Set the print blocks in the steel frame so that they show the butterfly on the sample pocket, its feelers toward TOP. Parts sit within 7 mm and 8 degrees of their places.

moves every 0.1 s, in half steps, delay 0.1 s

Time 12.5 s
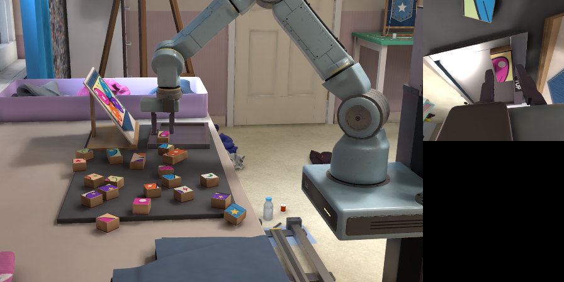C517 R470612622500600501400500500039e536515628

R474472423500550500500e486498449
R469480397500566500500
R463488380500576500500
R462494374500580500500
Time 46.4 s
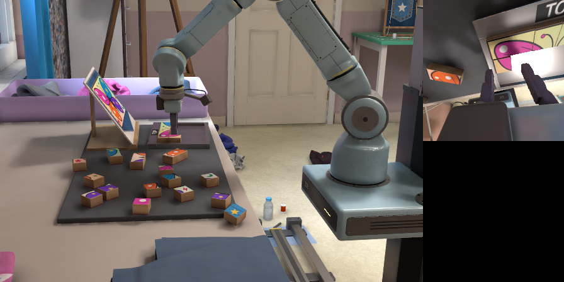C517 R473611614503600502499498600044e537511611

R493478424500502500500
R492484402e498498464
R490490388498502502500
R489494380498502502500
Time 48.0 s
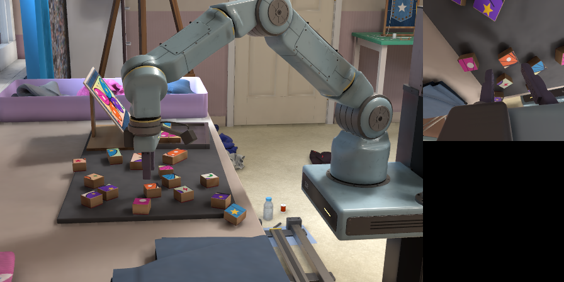C517 R465609517500600501504499600044e526533561

R494516436
R497516462
R498510484
R500506496
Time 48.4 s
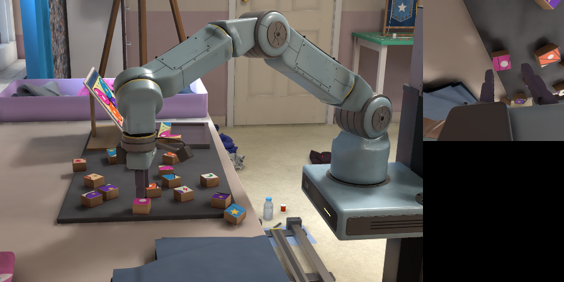C517 R464613505500600500505500600044e524540554

hold
hold
R500500500
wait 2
R498514502
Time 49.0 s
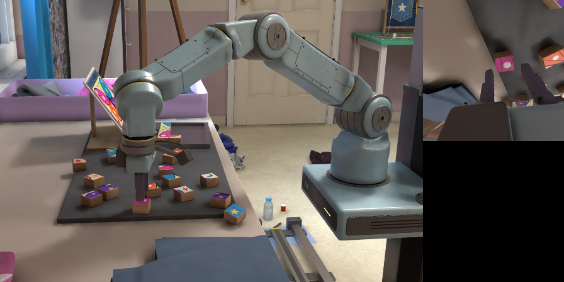C517 R464613505500600500505500600044e524540554

R498526502
R500522502
R500508502500500500485
hold
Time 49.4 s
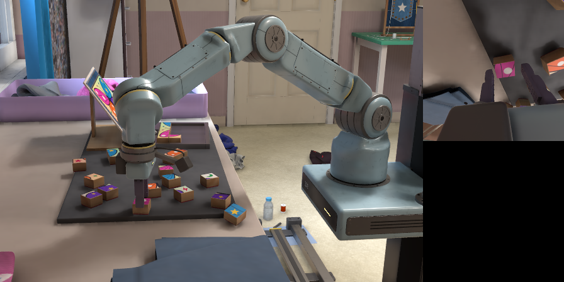C517 R464617505500600500505500600044e524541554

R500500502
R500500502
R500500502500500500495
hold
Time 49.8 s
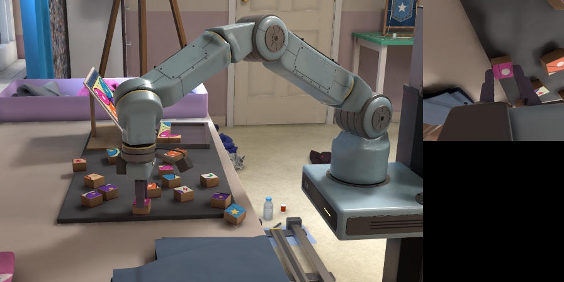C517 R464617506500600500505500600031e524541554

hold
hold
hold
R500478500
R500456504500498500500
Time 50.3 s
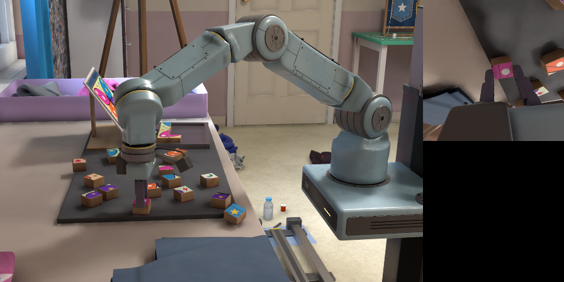C517 R464615506500600500505500600031e524540555

R503446524500490500500
R506456550500480500500
R508466584500468500500e511442569
R511478609500460500500
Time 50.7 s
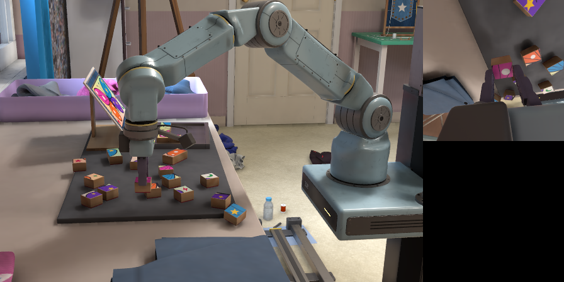C517 R465606516500600500490500600031e526530563

R514486627500452500500
R518490631500448500500
R517494637500448500500
R515494637500448498500
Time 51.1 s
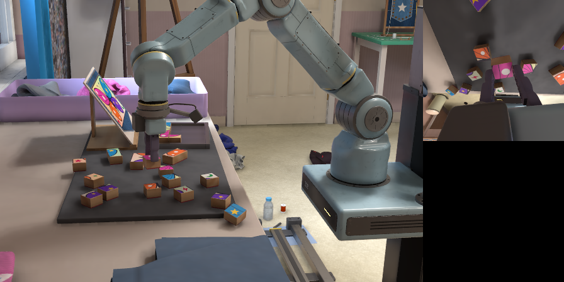C517 R468604545499600499455500589031e531518584

R515496635502446498500
R517500635502448500500
R517502637500448500500
R515502635500446500500
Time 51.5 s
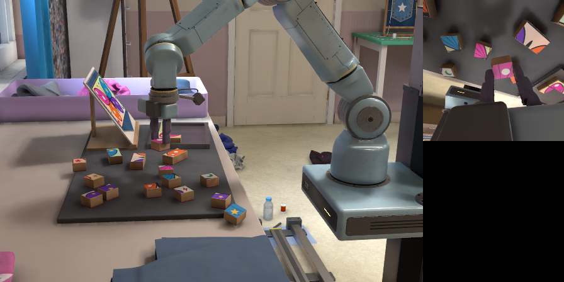C517 R472603574500600500424500565031e536511602

R515504637500446500500
R517506637500448500500
R517508635500448500500
R514510631500448500500
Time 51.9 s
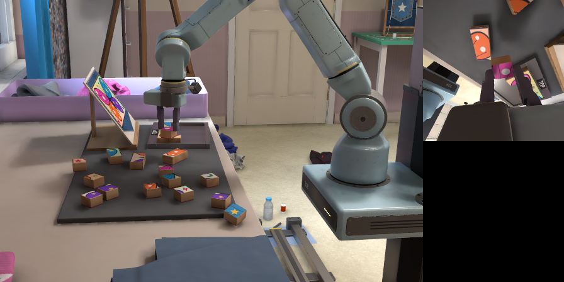C517 R475605603500600499405501530031e542509618

R513510623500452500500e519504572
R512512601500460500500e514508563
R509514571502472500500
R505516540502484500500
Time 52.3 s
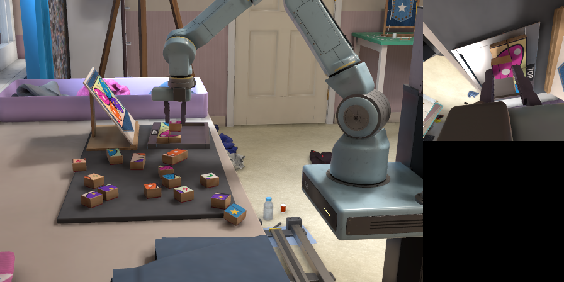C517 R478607625501600500400501501031e545510630

R502512516500492500500
R501506506
hold
hold
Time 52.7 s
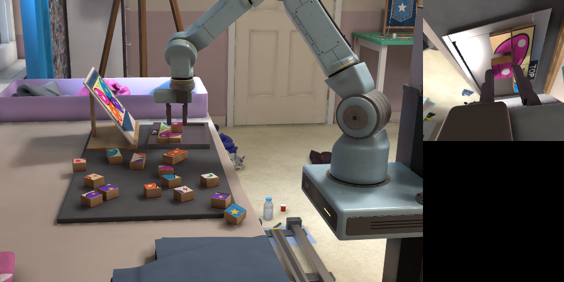C517 R478609628501600500400501498031e544511632

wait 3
R498510500501500506500
R498518498499500510500
R498522498498502514500
R498522498498500518500
